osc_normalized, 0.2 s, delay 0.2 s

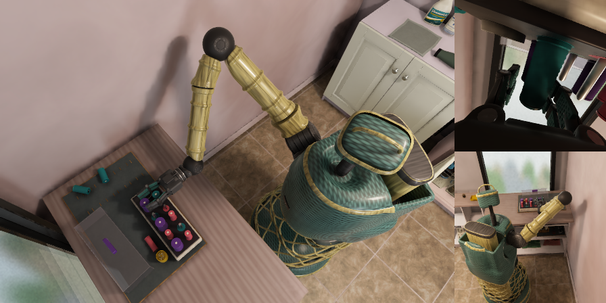R 752 -122 124, 89 46 0, -46 89 0, 50. Base. Camera 571 294 1212, -14 -45 -88, -97 25 3

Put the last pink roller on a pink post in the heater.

[0.004, 0.050, 0.119, -0.155, 0.063, 0.125, 0.11, 0.000, 0.000, 0.000]
